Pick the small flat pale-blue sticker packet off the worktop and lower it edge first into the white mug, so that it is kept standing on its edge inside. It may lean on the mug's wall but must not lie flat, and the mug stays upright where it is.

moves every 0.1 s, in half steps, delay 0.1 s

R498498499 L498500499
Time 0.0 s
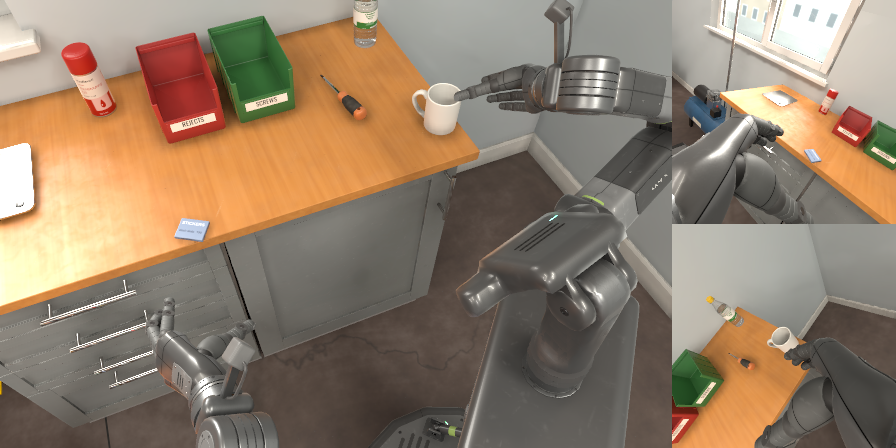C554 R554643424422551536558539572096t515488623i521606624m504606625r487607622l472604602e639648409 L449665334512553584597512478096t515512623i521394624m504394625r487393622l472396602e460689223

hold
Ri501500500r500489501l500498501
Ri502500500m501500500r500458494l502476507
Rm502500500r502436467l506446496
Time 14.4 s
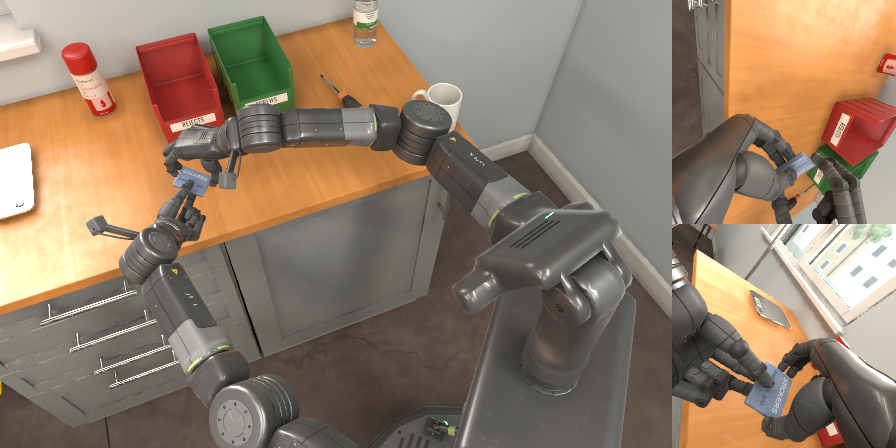C554 R425689422472595516407469522058t515508625i524582625m506581625r490541558l479541552e535671429 L423692416528493596529405484004t515463624i524444626m506444625r490459558l478459552e466681304

L503496495
hold
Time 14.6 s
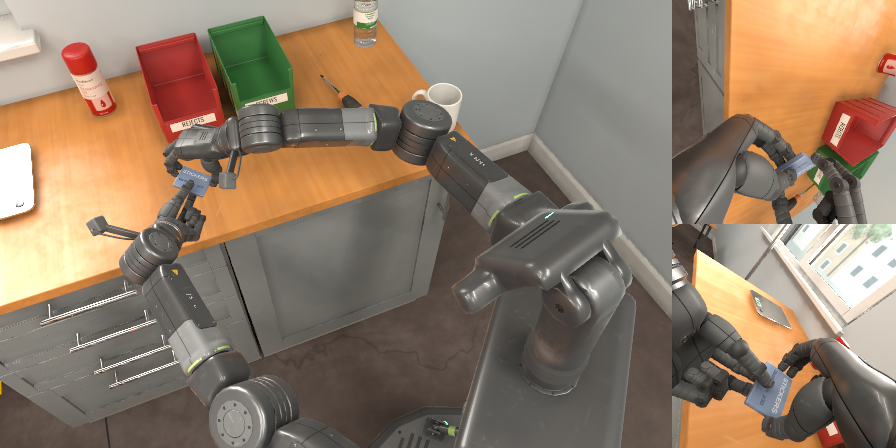C554 R425689422472595516407469522058t515508625i524582625m506581625r490541558l479541552e535671429 L423692416528493596529405484004t515463624i524444626m506444625r490459558l478459552e466681303

Rt500504500i500499500m500498500
Rt500501500i500501500m500499500
Rt500499500m500501500
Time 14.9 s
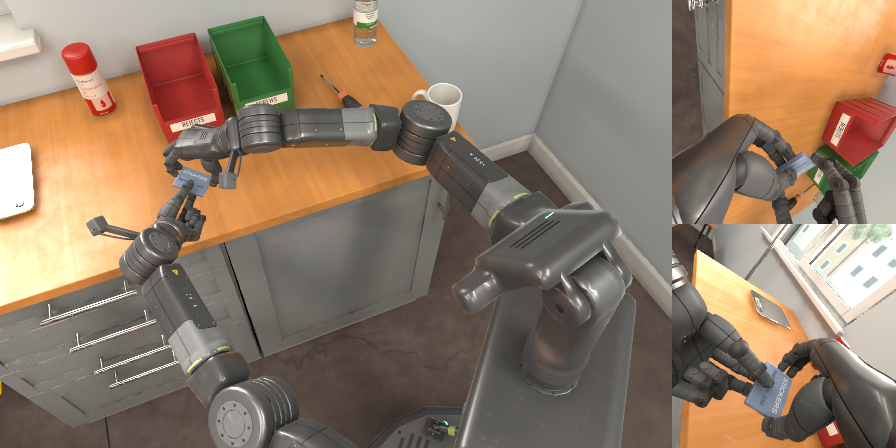C554 R425689422472595516407469522059t515507625i524582625m506581625r490541558l479541552e535671429 L423692416528493596529405484004t515463624i524444626m506444625r490459558l478459552e466681303

Rt500499500i500502500m500502500
Rt500498500i500503500m500503500
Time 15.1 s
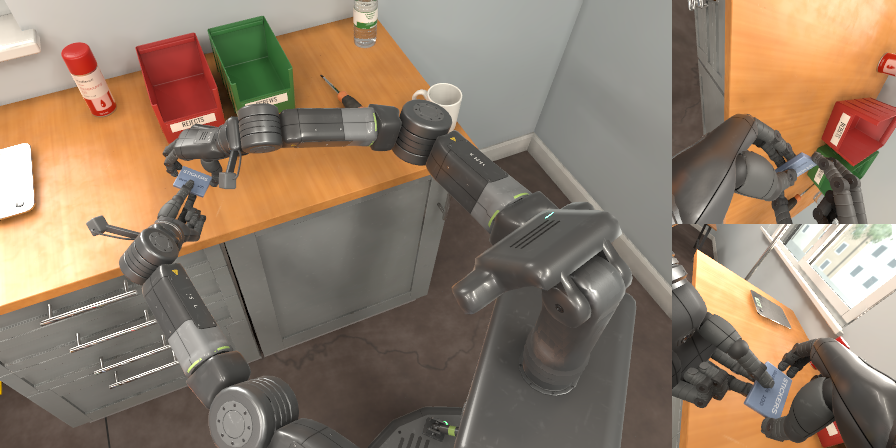C554 R425689422472595516407469522062t515506625i524583625m506582625r490541558l479541552e535671429 L423692416529493596529405484004t515463624i524444626m506444625r490459558l478459552e466681303

Rt500497500i500503500m500503500
Rt500497500i500503500m500503500
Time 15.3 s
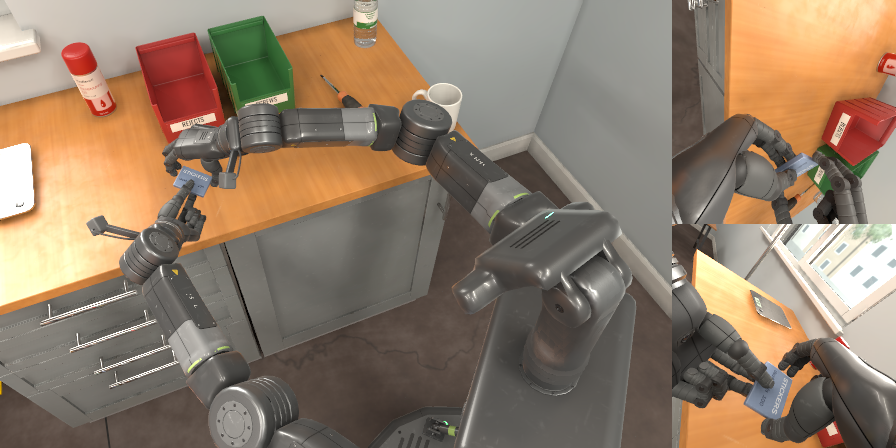C554 R425689422472595516407469522065t515505625i524585625m506584625r490541558l479541552e535671429 L423692416529493596529405484004t515463624i524444626m506444625r490459558l478459552e466681303

hold
R504492498t500497500i500506500m500507500r500500502l500499502
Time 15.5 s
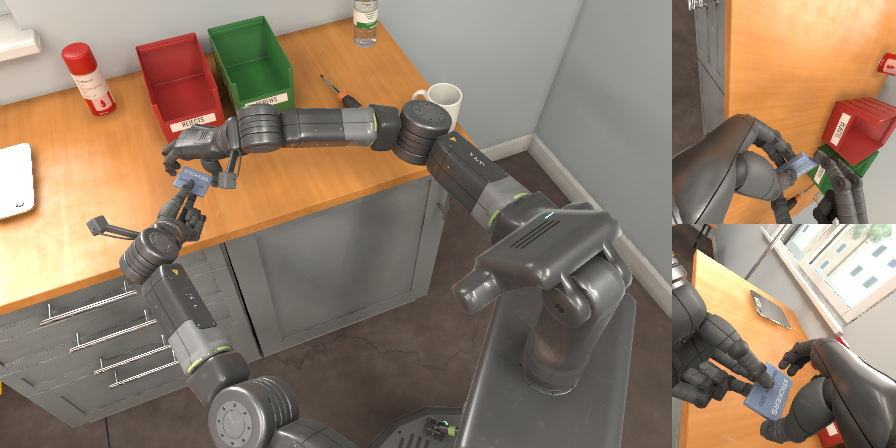C554 R425689422472595516407469522068t515503625i524586625m506585625r490541558l479541552e535671429 L423692416529493596529405484004t515463624i524444626m506444625r490459558l478459552e466681303

R508480498t500498500r500498503l501498503
R514466507t500499500r500499506l501498503
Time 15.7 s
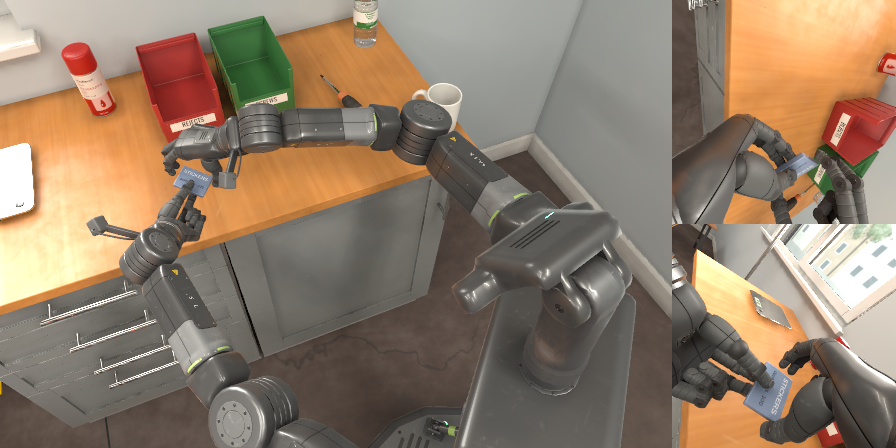C554 R426688423472595516407469522074t515502625i524590625m506590625r490541560l478540554e535670429 L423692416529493596528405484004t515463624i524444626m506444625r490459558l478459552e466681303

R521458519t500501500l501498503
R523460527
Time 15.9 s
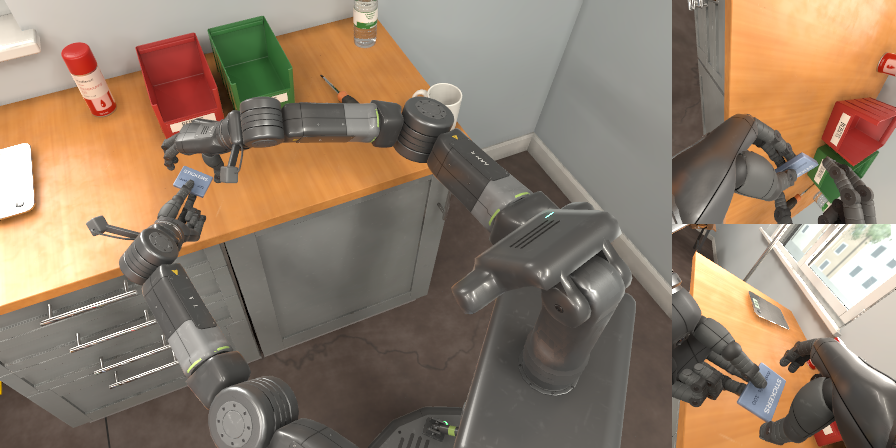C554 R427684424472595516407469522075t515502625i524591625m506591625r490540563l479539556e537669430 L423692416529493596528405484004t515463624i524444626m506444625r490459558l478459552e466681303

R521470529r500500502l500500502
R513480521r500500502
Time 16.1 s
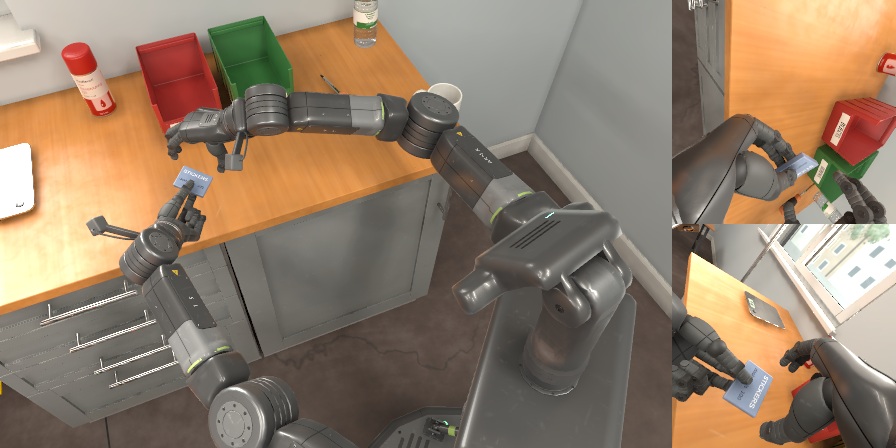C554 R429681428472595516407469522074t515502625i524591625m506591625r490540564l479538557e539668431 L423692416529493596529405484004t515463624i524444626m506444625r490459558l478459552e466681303

Rl500500502
hold
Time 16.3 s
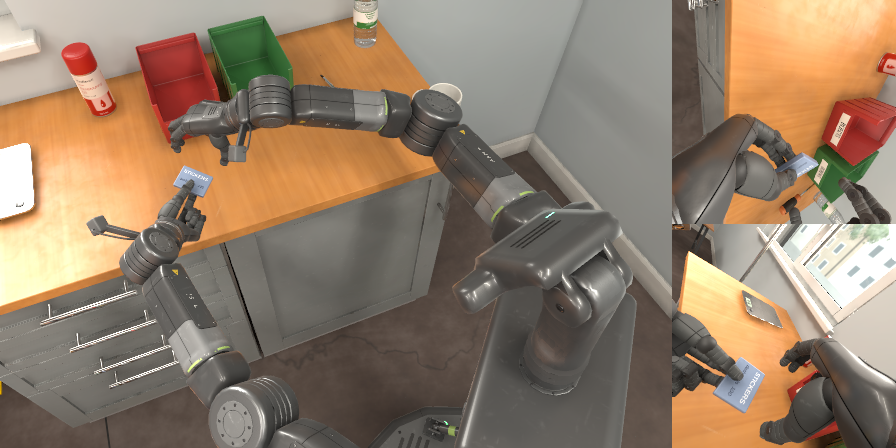C554 R430680429472595516407469522074t515502625i524591625m506591625r490540565l479539558e539667431 L423692416529493596529405484004t515463624i524444626m506444625r490459558l478459552e466681303

Rl500500501
hold
hold
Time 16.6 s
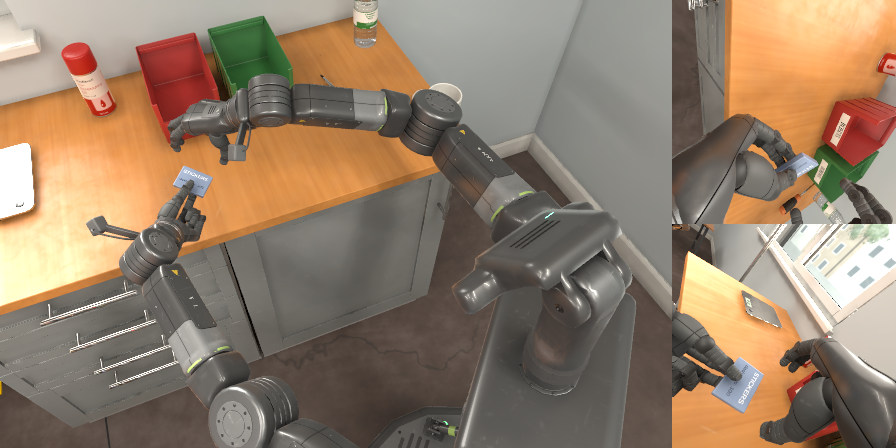C554 R430680429472595516407469522074t515502625i524591625m506591625r490540566l478539559e539667431 L423692416529493596528405484004t515463624i524444626m506444625r490459558l478459552e466681303

Rt500498500i498502501m499494499
Rt500494500i496507501m499477491
Rt500489499i493510500m499457470
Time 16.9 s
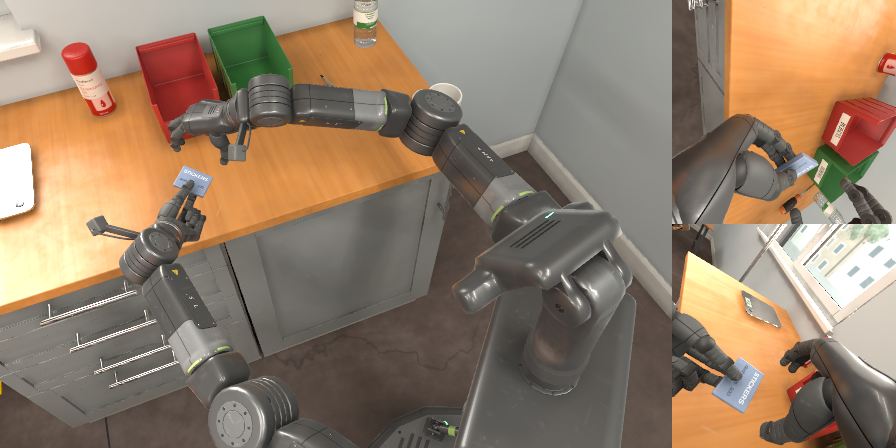C554 R430680429472595516407469522074t515500625i522594626m506583623r490540566l478539559e539667431 L423692416529493596529405484004t515463624i524444626m506444625r490459558l478459552e466681303

Rt500488498i493511498m500460455
hold
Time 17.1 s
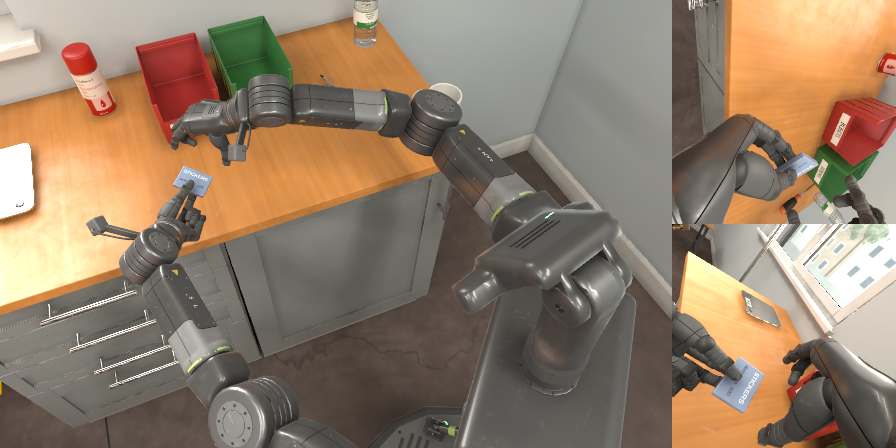C554 R430680429472595516407469522069t515493624i518602625m505550598r490540566l478539559e539667431 L423692416529493596529405484004t515463624i524444626m506444625r490459558l478459552e466681303

hold
Rm501498493
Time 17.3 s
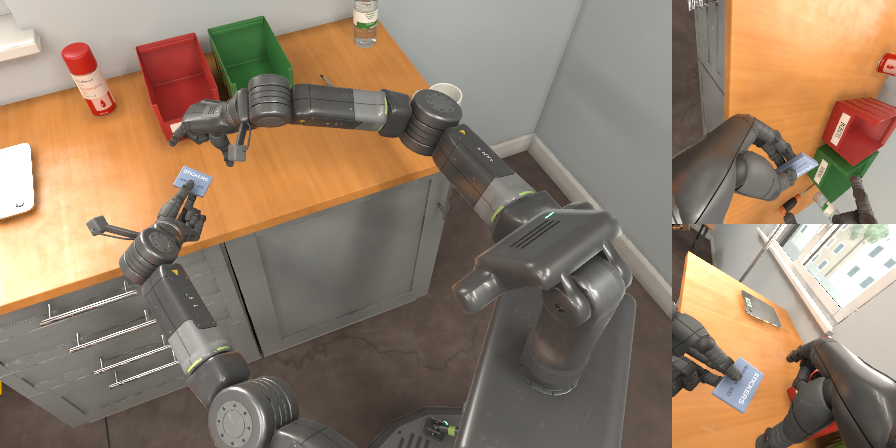C554 R430680429472595516407469522071t515489623i515605624m506544579r490540566l478539559e539667431 L423692416529493596529405484004t515463624i524444626m506444625r490459558l478459552e466681303

Rm501500495
hold
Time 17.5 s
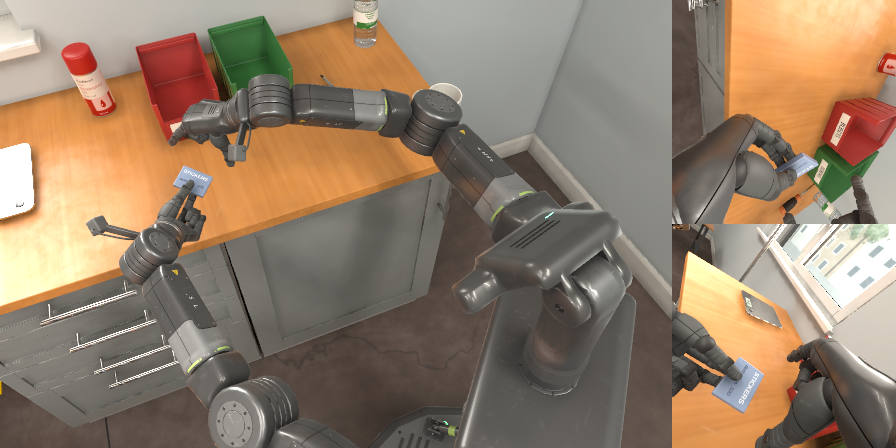C554 R430680429472595516407469522071t515488623i515605624m506543577r490540566l478539559e539667431 L423692416529493596529405484004t515463624i524444626m506444625r490459558l478459552e466681303

R504496498499500502500t501509502i500492502
R513494499495502504500t501515502i500487502 L503496495500498500500
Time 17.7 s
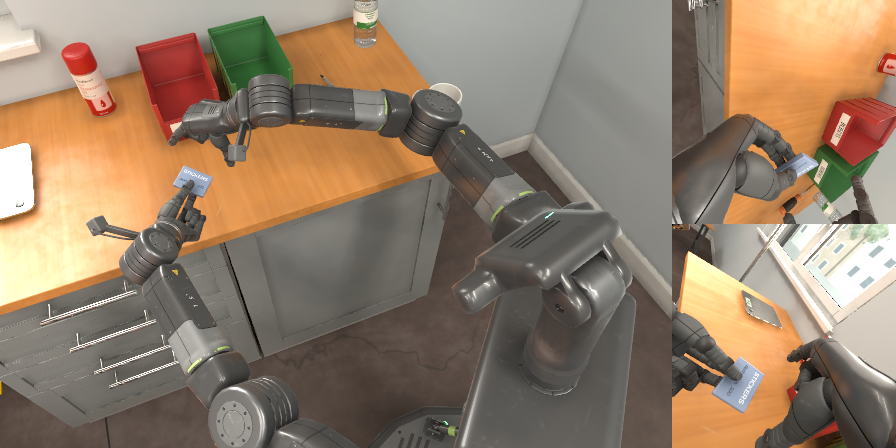C554 R430680429472595516407469522069t515490623i515604624m507544575r490540566l478539559e539667431 L423692416529493596528405484004t515463624i524444626m506444625r490459558l478459552e466681303

R524492500487506505500t500517501i499484501 L507498497t501493498i499504498m500503499r500499500
R539488500477508509500t500512500i500489500 L510498500501496498500
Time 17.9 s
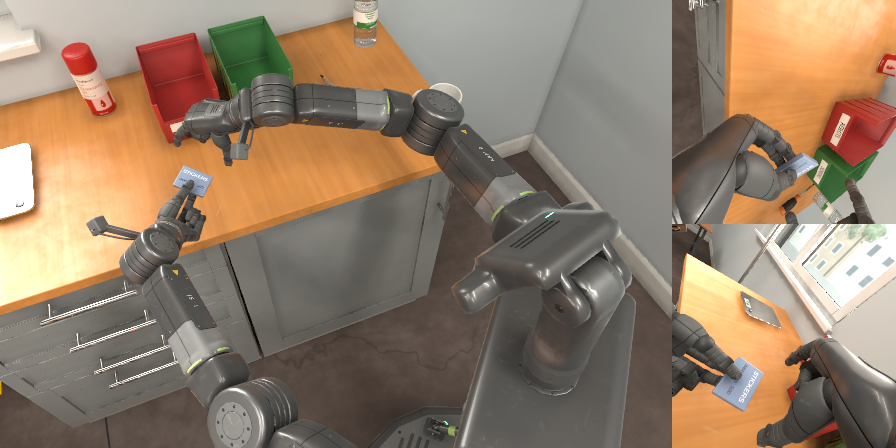C554 R432680429471595513408468525052t515501625i515592626m507544575r490540566l478539559e542668432 L423692416528493596529405485004t515463624i524444625m506444625r490459558l478459552e465682303

R548486501471510511500t500511500i500490500 L515498503502496497500e495502494
R554488503467512514500t500512500i500489500 L518498505502496497500e492500490
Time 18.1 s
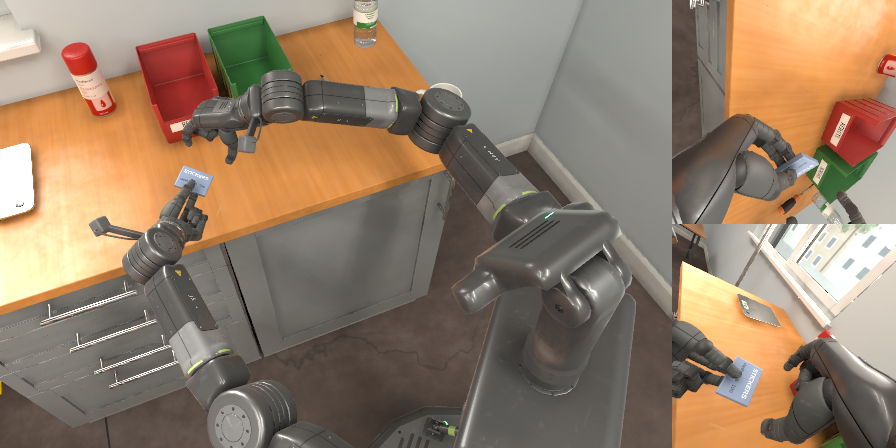C554 R436678429467594505411467531043t515507624i515587626m507544575r490540566l478539559e547669434 L424692416526492596528405485004t515463624i524444625m506443626r490458558l478459552e465682302

R555488501465512512500t500514500i500489500 L519498503501496498500e494500491
R555488504463512511500t500511500i500489500 L519498503501496498500e496502492
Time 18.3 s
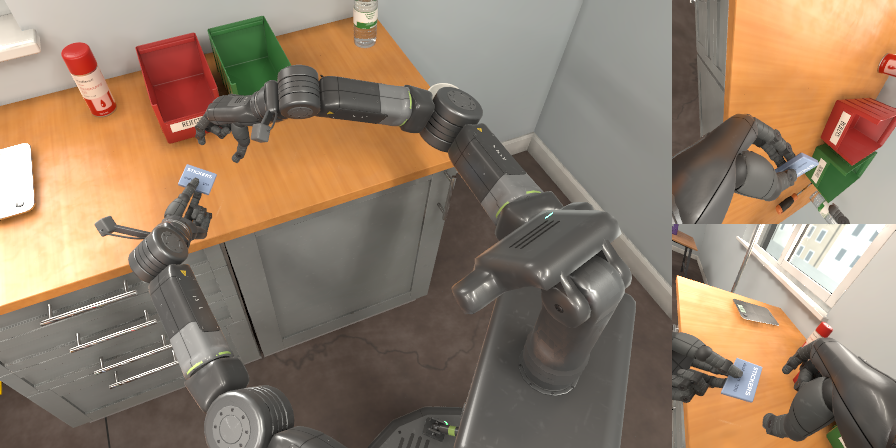C554 R442678429463593495414467539031t515516625i515579626m507544574r490540566l478539559e553671437 L426692417525492596527405485004t515463624i524444625m506443626r490458558l478459552e464682300

R555488504463512511500t500509500i500488500 L521498505501496498500e497500493
R554492503463512511500t500508500i500494500 L523500506501496498500e498500496
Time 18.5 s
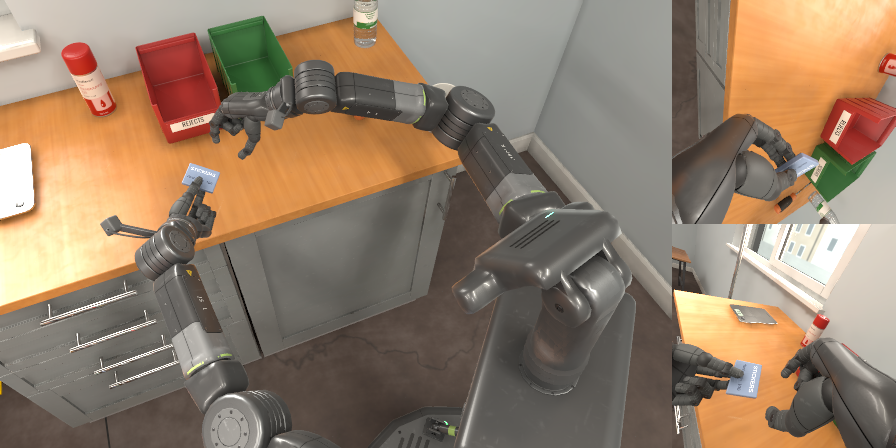C554 R447676430458590485417470547022t515522625i515573626m507544574r490540566l478539559e559673439 L428692418523491597527405485004t515463624i524444625m506443626r490458558l478459552e463682299

R552490502462512510500t500502500i500494500 L522498507502496497500e499498497
R551492503462512510500t500503500 L524500507502496497500e498498496
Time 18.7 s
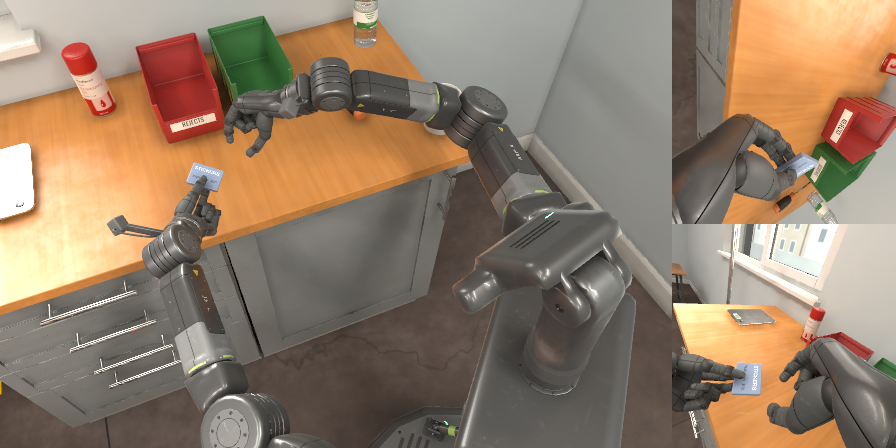C554 R452676430454585475420473554016t515525625i515569626m507544574r490540566l478539559e565674440 L430692419522490597526405485004t515463624i524444625m506443626r490458558l478459552e463682299

R551494503462510510500t500502499i500494499m500500499 L524500507502496497500e497496498
R548494504463510509500t501507499i501491498m500500497r500500497l501501498 L524498507e498494499
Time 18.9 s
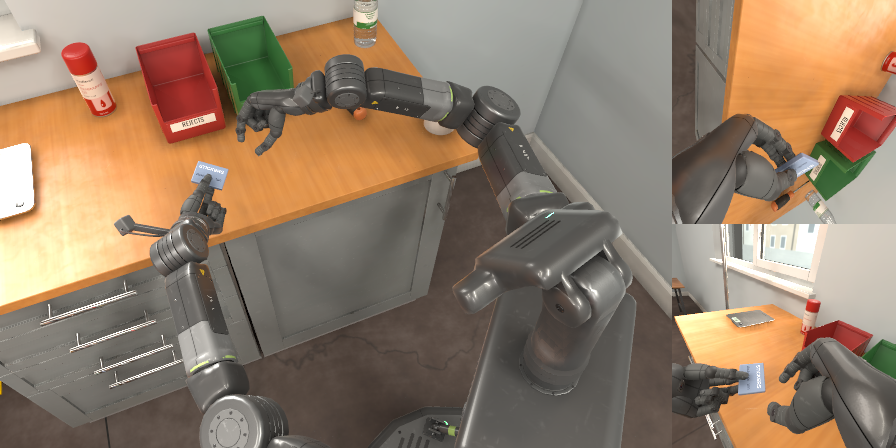C554 R457675430450580466424477560014t515526624i515567626m507544574r490540566l478539559e572675441 L432693420520490597525405484004t515463624i524444625m506443626r490458558l478459552e462682298

R548496504461510507500t500501499i500498499m499500500r500501500l501500500 L523498509503496499500e500492500
R547496503461512507500t500500501i500503500r500500501 L524500507503496499500e499492502
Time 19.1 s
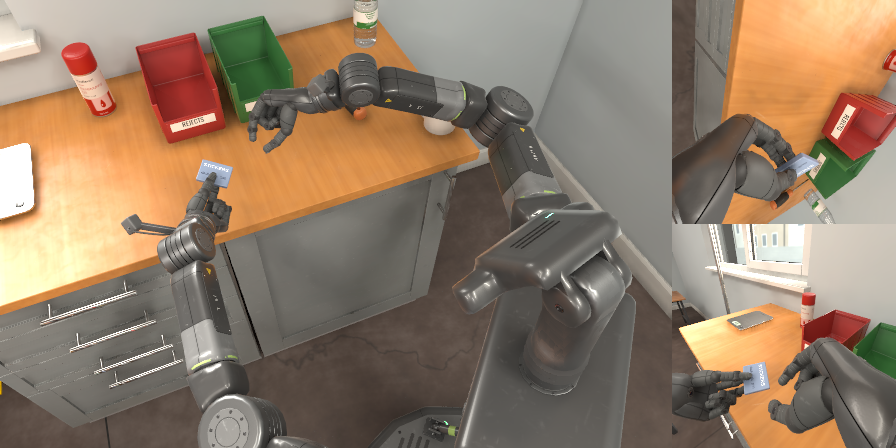C554 R462674430446573458426484566008t516529624i516561624m507544572r490540564l479539558e578675441 L435693421519489597525405484004t515463624i524444625m506443626r490458558l478459552e462681298

R547498503461512507500t499498501i499505501 L524500507501496498500e501490503
R545498504462510506500m500500501l500500501 L524500507501496498500e499488504
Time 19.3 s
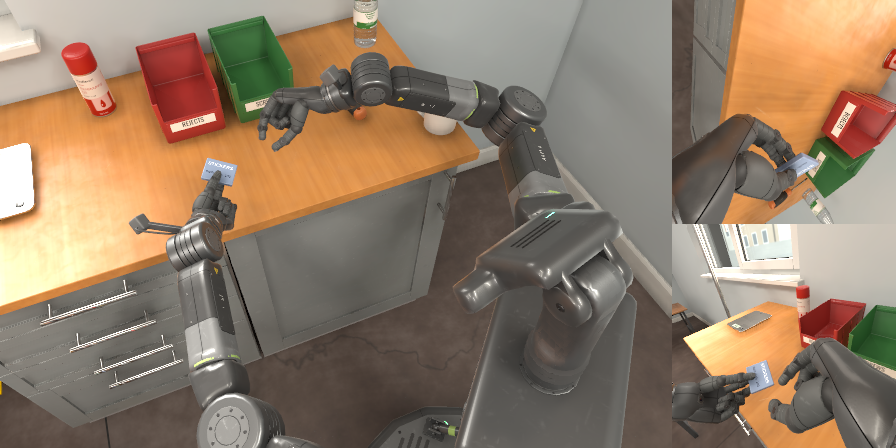C554 R466674431442565451430491571012t515528625i516565625m506544574r490540566l479539559e585675441 L437693422518488598525404484004t515463624i524444625m506443626r490458558l478459552e462680297

R543500505462510506500 L523498509501496498500e501486506
R541500504462510506500 L523500509501496498500e501486506
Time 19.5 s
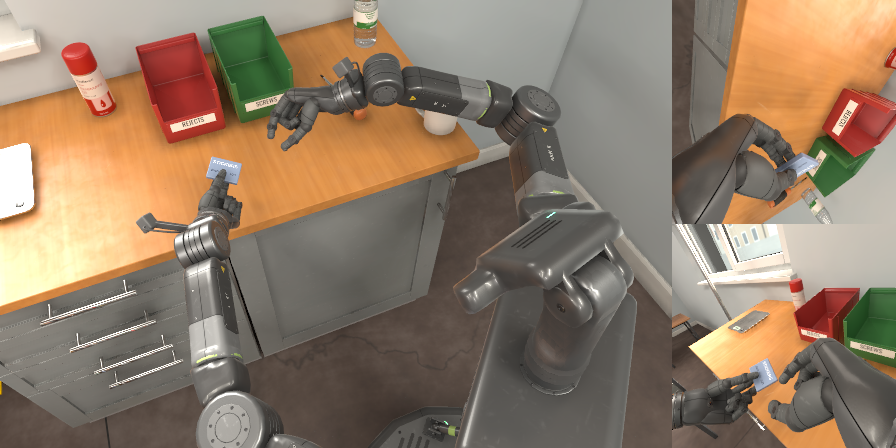C554 R470674431439557445432500574013t515527625i515566625m506544574r490540566l479539559e591674440 L439693423516488598525404484004t515463624i524444625m506443626r490458558l478459552e462679297

R541502504462510506500 L523498509501498498500e503486507
R540504505461512505500 L524500507502498497500
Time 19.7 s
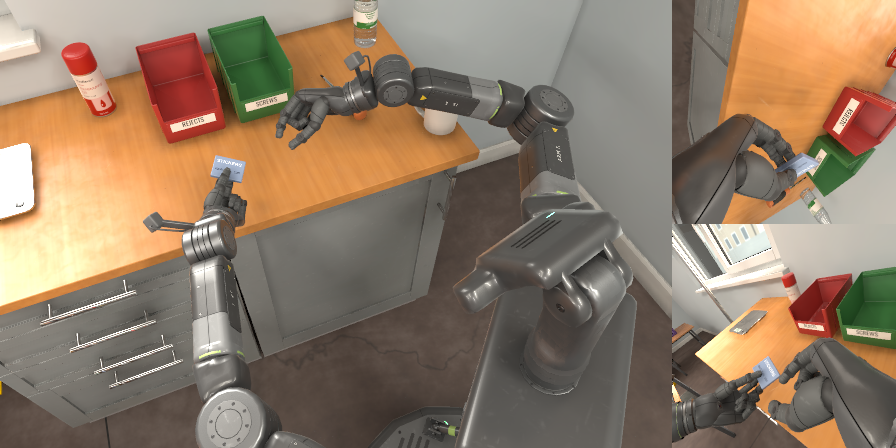C554 R474674432436548440435508576013t515527625i515566625m506544575r490540566l479539560e596674439 L441694425515487598524404484004t515463624i524444625m506443626r490458558l478459552e462677298

R537504506462512503500 L524498507502496497500
R534506504462510503500 L524500507501496498500
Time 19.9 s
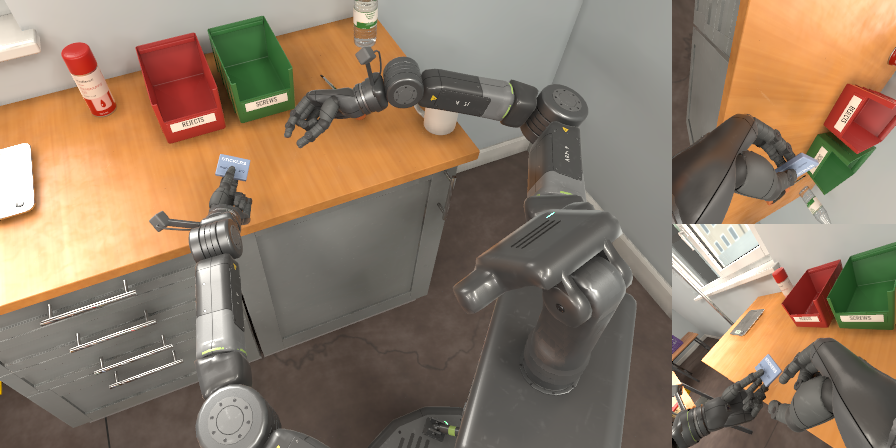C554 R478674432433538437438518577013t515527625i515566625m506544575r490540566l479539560e602672437 L444694426514486598523404484004t515463624i524444625m506443626r490458558l478459552e462677298

R534508504462510503500 L523498509501496498500
R531510504461512500500 L523500509501496498500
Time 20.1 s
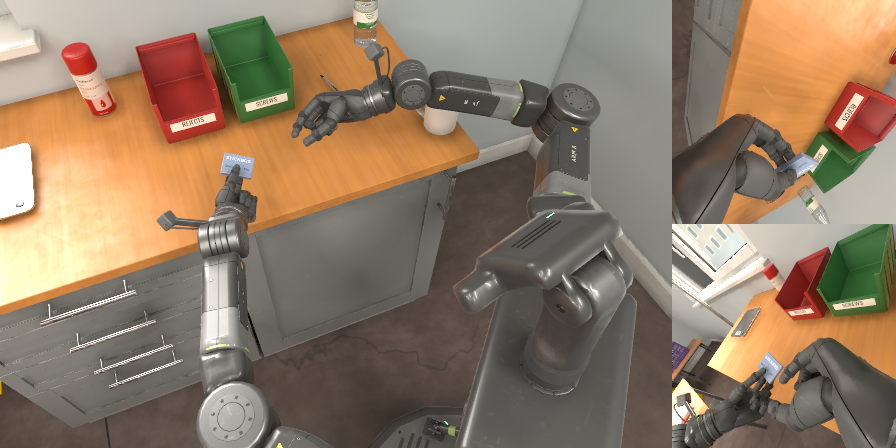C554 R481675433430529435441528576013t515527625i515566625m506544575r490540566l479539560e606670436 L446694427512486598523404484004t515463624i524444625m506443626r490458558l478459552e462676299

R530510506461512500500 L523498509
R528510505461512500500 L524500507501498498500
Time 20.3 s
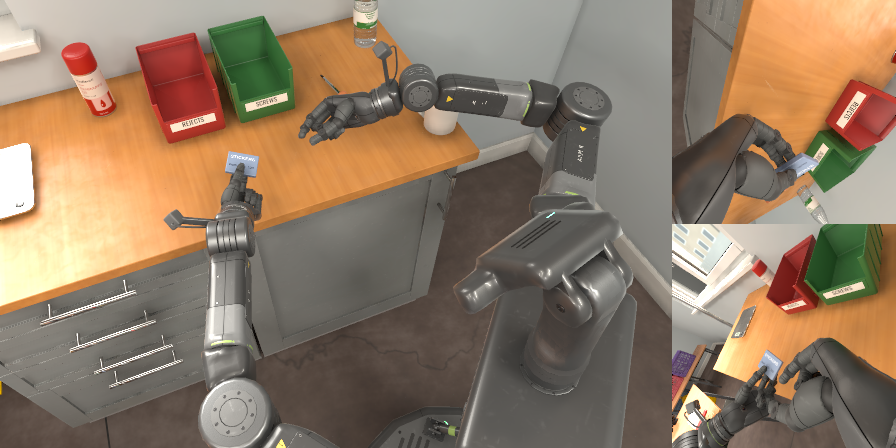C554 R484676434427520435444538574013t515527625i515566625m506544575r490540566l479539560e610669435 L448694428511486598523404484004t515463624i524444625m506443626r490458558l478459552e463675300

R525512505461512500500 L524500507502496497500
R524514504462514499500 L524498507e508500513
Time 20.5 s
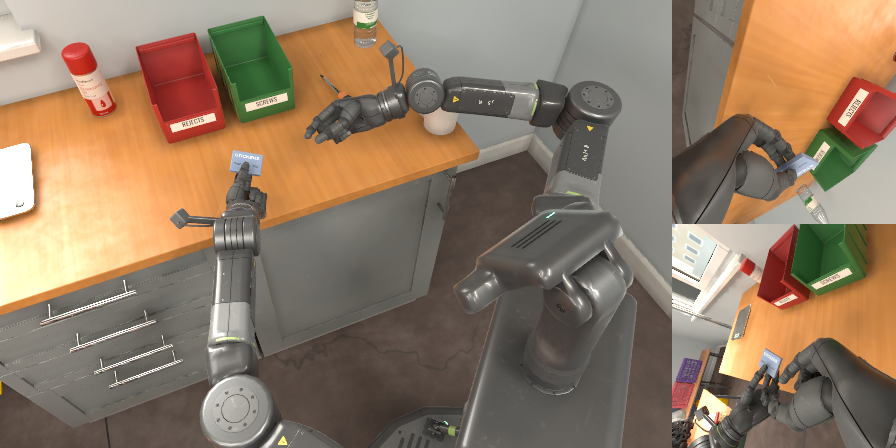C554 R486677435424511436447548570013t515527625i515566625m506544575r490540566l479539560e613667433 L450694429510485598522404483004t515463624i524444625m506443626r490458558l478459552e463674300

R521516505464514500500 L523498509501496498500
R518516505463514497500 L523500509501496498500
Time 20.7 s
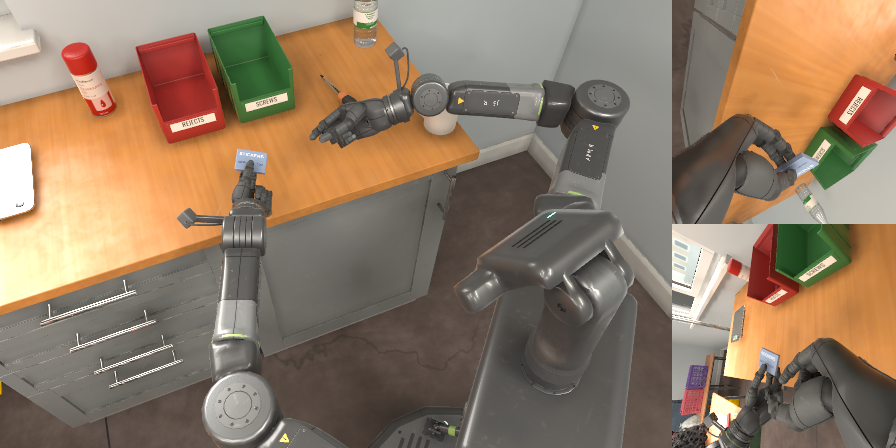C554 R488678436421503439451557566013t515527625i515566625m506544575r490540566l479539560e616665432 L452694430508485598521404483004t515463624i524444625m506443626r490458558l478459552e464674301

R515520506463514497500 L525500510501496498500
R513520506463516497500 L525498510501496498500
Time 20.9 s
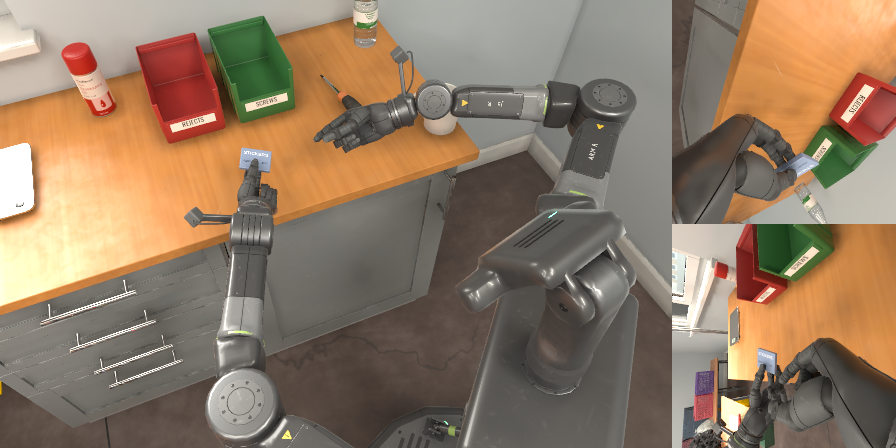C554 R490680437418496443455566560013t515527625i515566625m506544575r490540566l479539560e617664431 L455695431507484599521404483004t515463624i524444625m506443626r490458558l478459552e465674302

R510522507465516495500 L526498508501496498500
R507522507465516495500 L524500507502496497500
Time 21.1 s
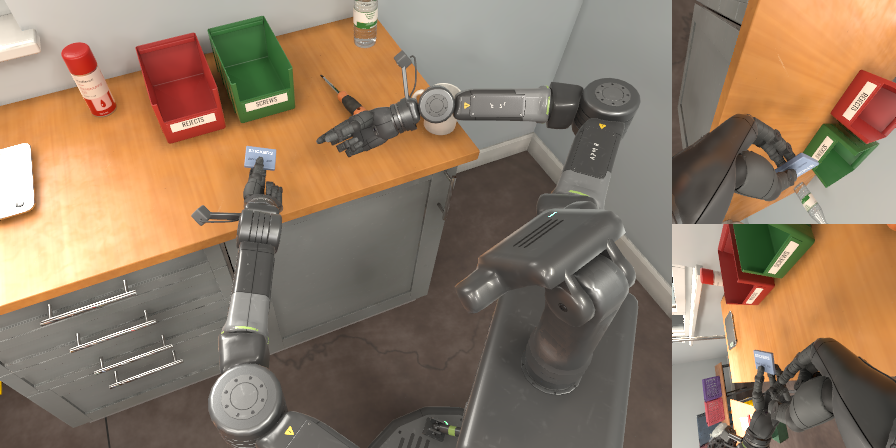C554 R491683438415490449459574554013t515527625i515566625m506544575r490540566l479539560e618663430 L457695432505484599521404483004t515463624i524444625m506443626r490458558l478459552e465673303

R504524508466518494500 L526500508502496497500
R502526508466520494500 L527500511502496497500
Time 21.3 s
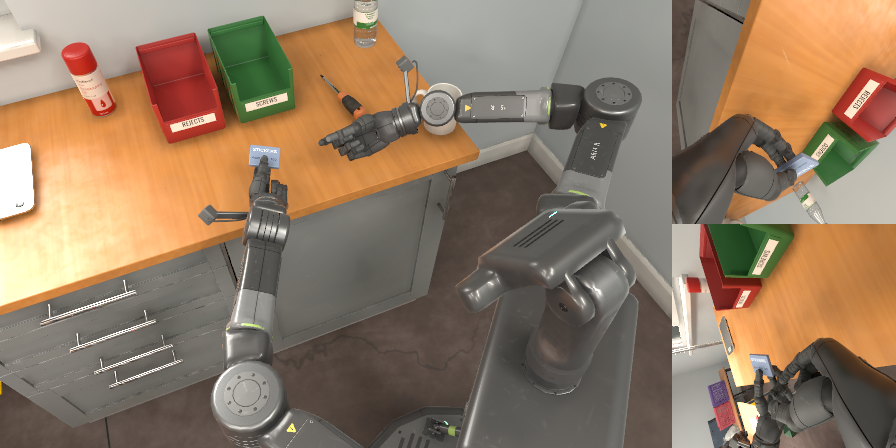C554 R491685439412486455463581547013t515527625i515566625m506544575r490540566l479539560e618663430 L459695433504483598520404483004t515463624i524444625m506443626r490458558l478459552e466674305

R497528508466522494500 L527500511501496498500
R494530508468522493500 L525500510501494498500
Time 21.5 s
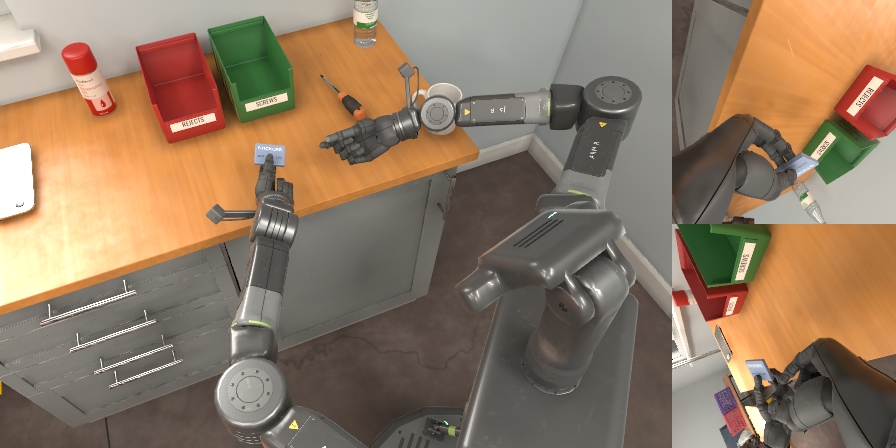C554 R491688441408483464469587539013t515527625i515566625m506544575r490540566l479539560e618662430 L462695435502483598519403483004t515463624i524444625m506443626r490458558l478459552e467674306

R490530508468522493500 L526500508501494498500
R488528507473520494500 L526498508504494498500
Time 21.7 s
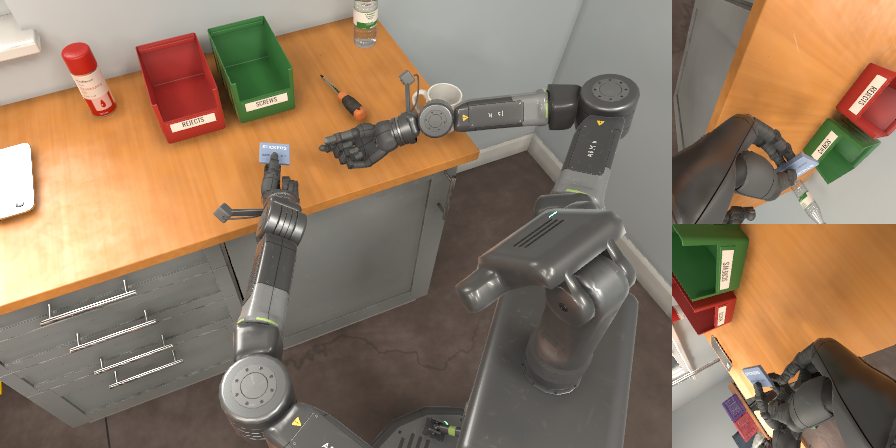C554 R490692443405482473474591532013t515527625i515566625m506544575r490540566l479539560e616661431 L464695436500482598519403483004t515463624i524444625m506443626r490458558l478459552e468675307

R488524507477520494500 L526500508502496497500
R488520507483518493500 L525500510502496497500
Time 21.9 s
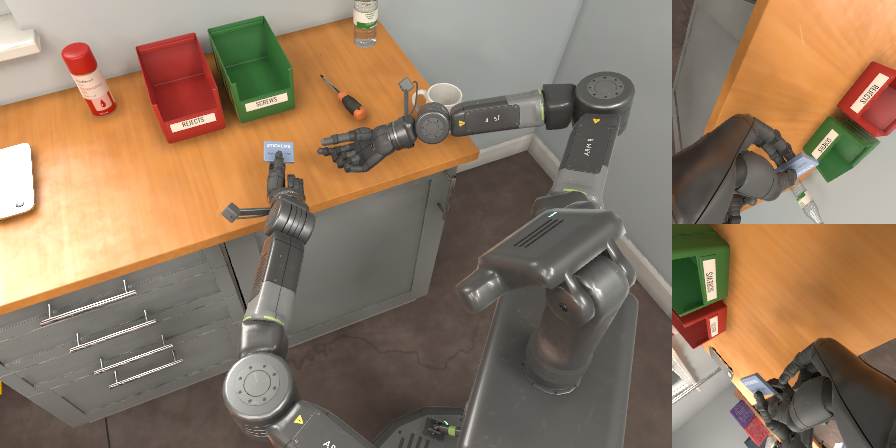C554 R489695444404482481477594525013t515527625i515566625m506544575r490540566l479539560e615660432 L467696437498481598518403482004t515463624i524444625m506443626r490458558l478459552e469677309

R489516505485514494500 L520498506502494497500
R492512502488510497500 L515500503
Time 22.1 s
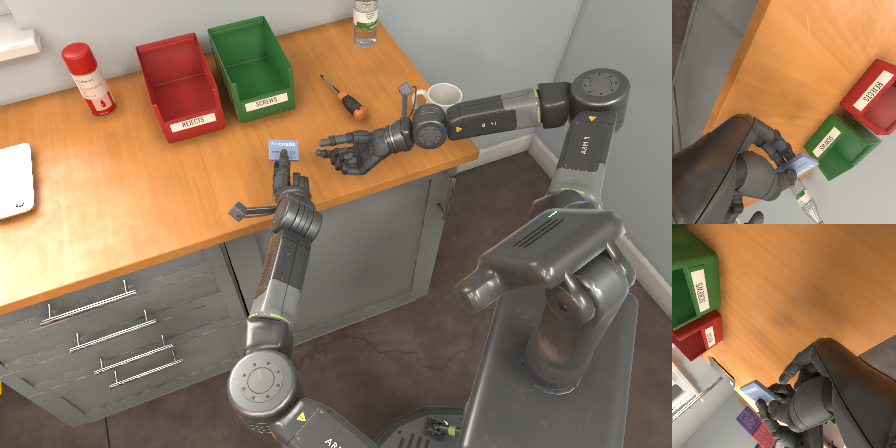C554 R488697445402483487480596522013t515527625i515566625m506544575r490540566l479539560e613660432 L469696438496481598518403482004t515463624i524444625m506443626r490458558l478459552e470678310

R494508501492508497500 L512498501501496498500
hold
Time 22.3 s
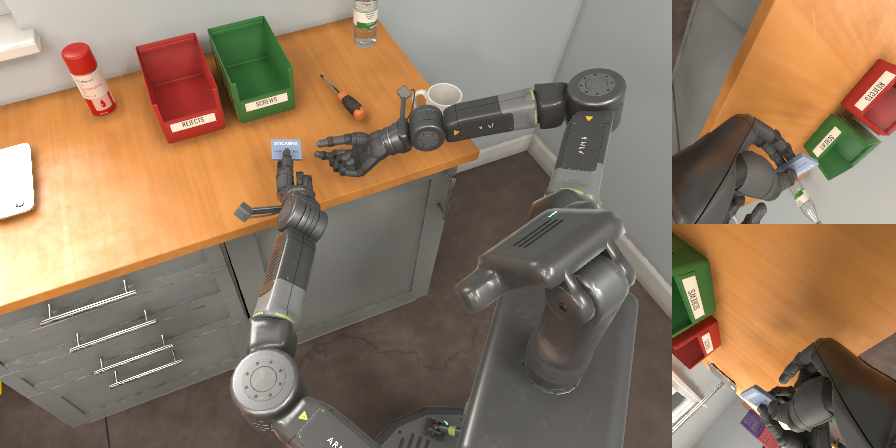C554 R487698446402484490482596519013t515527625i515566625m506544575r490540566l479539560e612660433 L470696439495481598517403482004t515463624i524444625m506443626r490458558l478459552e471678310

hold
hold
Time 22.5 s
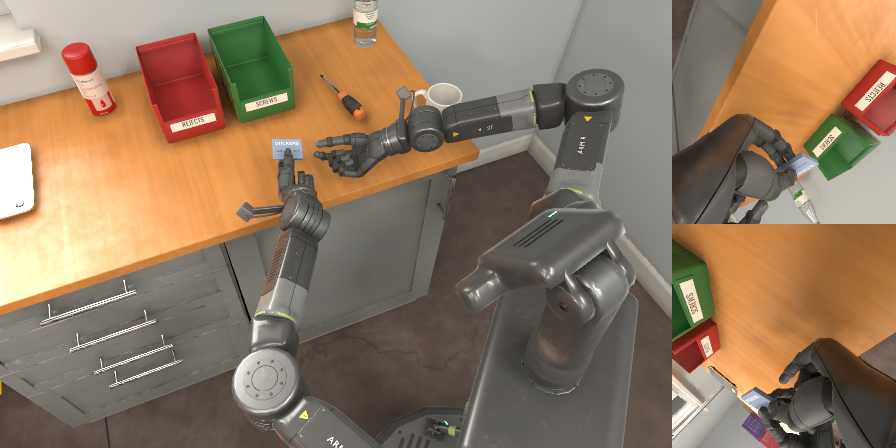C554 R487698446402484491482597519013t515527625i515566625m506544575r490540566l479539560e612661433 L470696439494481598517403482004t515463624i524444625m506443626r490458558l478459552e471679311

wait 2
R500498493 L499498497
R498498492 L498498499
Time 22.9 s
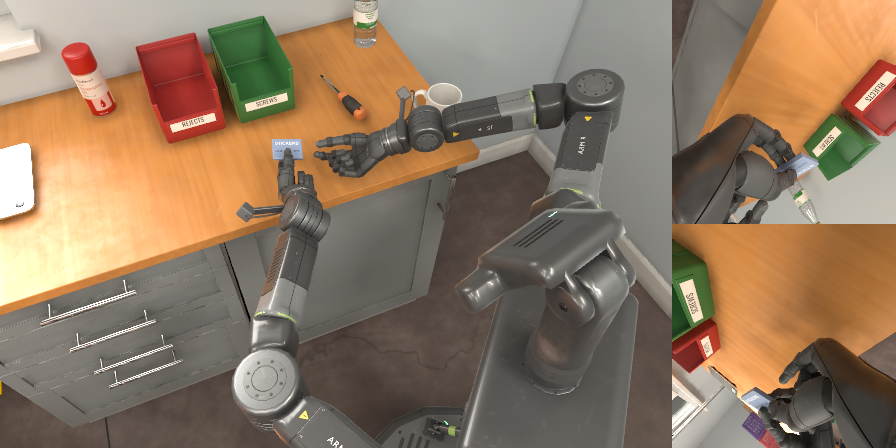C554 R487698446402484491482597519013t515527625i515566625m506544575r490540566l479539560e612660433 L470696439494481598517403482004t515463624i524444625m506443626r490458558l478459552e471679311

hold
hold
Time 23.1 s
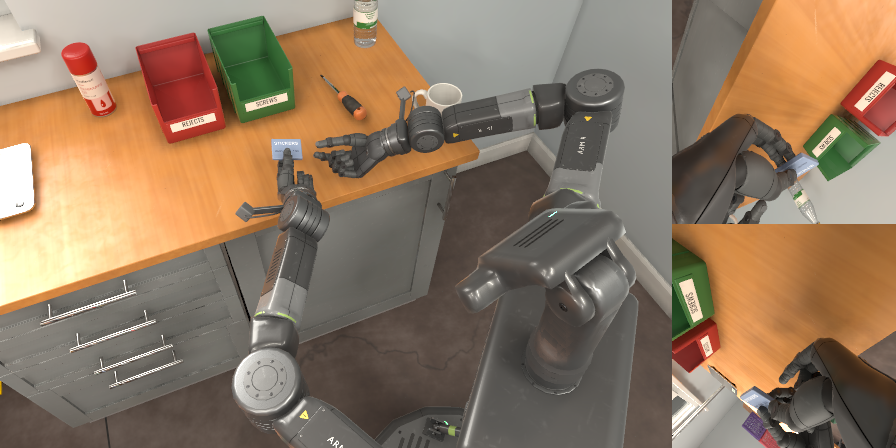C554 R487698445402484491482597519013t515527625i515566625m506544575r490540566l479539560e612661433 L469696439494480598517403482004t515463624i524444625m506443626r490458558l478459552e471679311

hold
R488496497497498501500t500502500i500497500 Lt502493498i499503499m500504498
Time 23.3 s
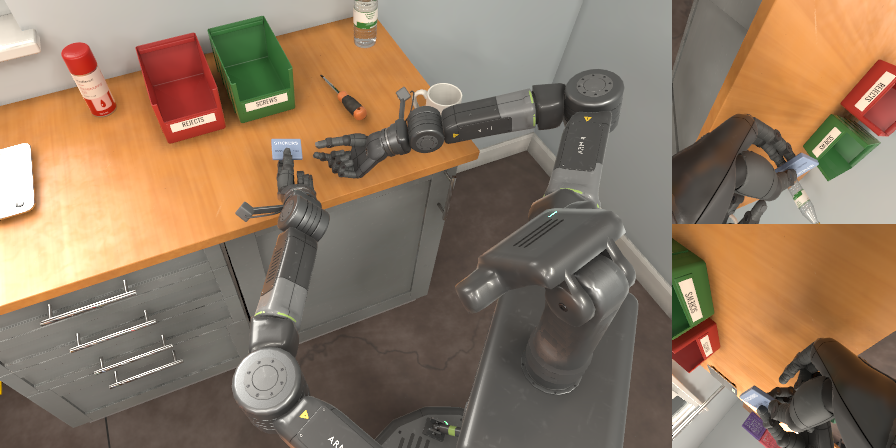C554 R487698445402484491482597519013t515527625i515566625m506544575r490540566l479539560e612661433 L469696439494481598517403482004t515463624i524444625m506443626r490458558l478459552e471679311

R476494496496494502500t501506499i501496499m500500499r500500499l500500499
R464490492494494501500t500502500i500498500m500500499r500501500l500501500
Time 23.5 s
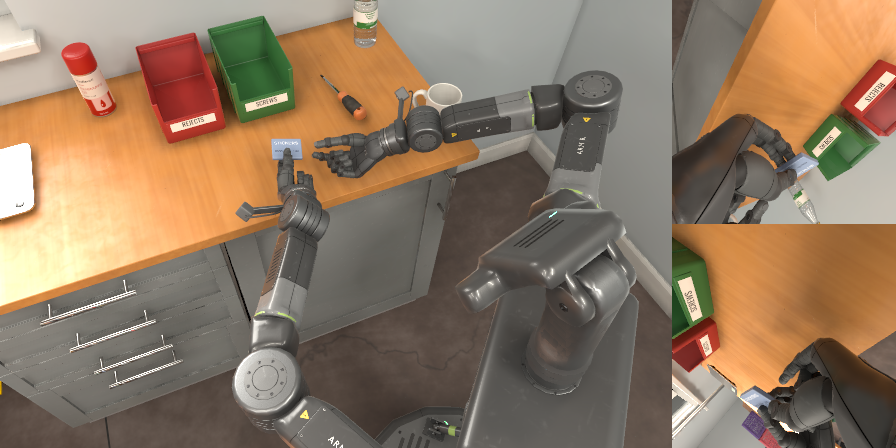C554 R484698445402483489482597517010t515529625i515564625m506544574r490540566l479539560e611664434 L470696439494480598517403482004t516463624i524444625m507444625r490458558l478459552e471679311

R460490492497494501500t500505499i500497499r500500499
R464490492t499501500i499500500m500500501r500500501l500500501
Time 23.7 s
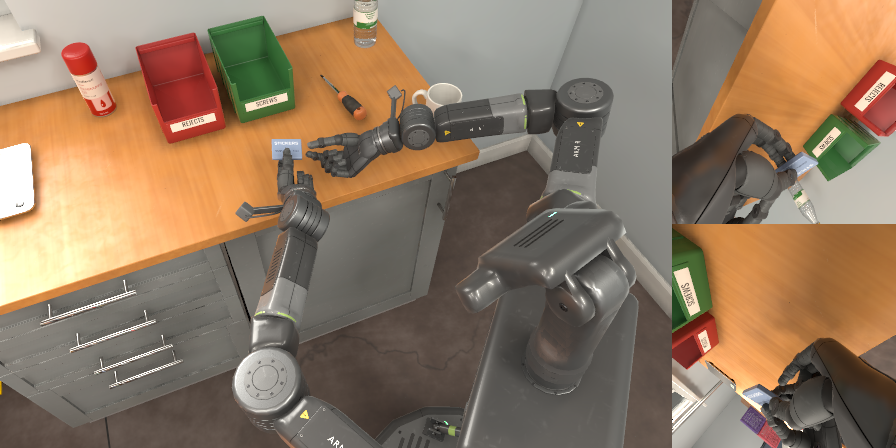C554 R480697445402483488481597515008t515531624i515563625m506544574r490540566l478539559e608670435 L469696439494481598517403482004t516463624i524443625m507444625r490458558l478459552e471678311

R473492494t500502500i500499500m500500501r500499500l501500500
Rt501505499i501495499m500500498r500500498l501500498
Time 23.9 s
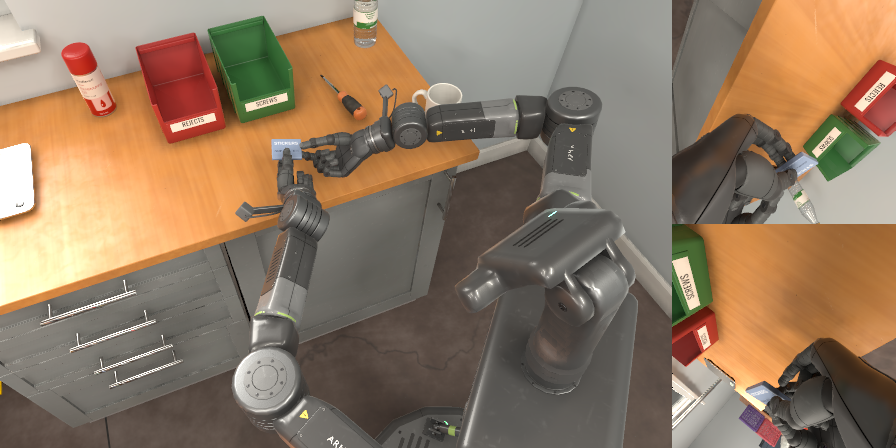C554 R477697445402483487481597515006t515532624i515563625m506544574r490540566l478539560e606674436 L469696439494481598517403482004t516463624i523443625m507444625r490458558l478459552e471679311

R496494495t501500500i500501500m499500500r500500499l501500500
Rt500504499i500497499m500500499l500500499
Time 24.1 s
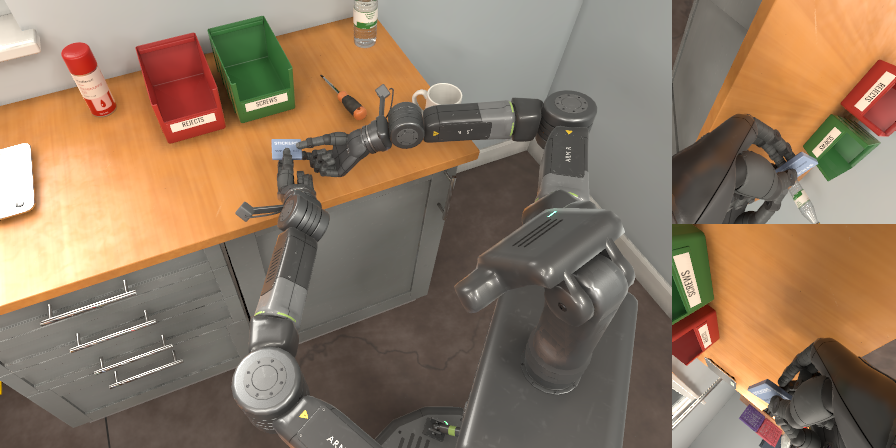C554 R477696444402483487481597515003t516534624i516561625m506544573r490540565l479539559e605675436 L469696439494481598517403482004t516463624i524443625m507444625r490458558l478459552e471678311

Rt499499501i499501501m500500501r500500501l500500501
Rt500502501i500498501
Rt500502501m500500501
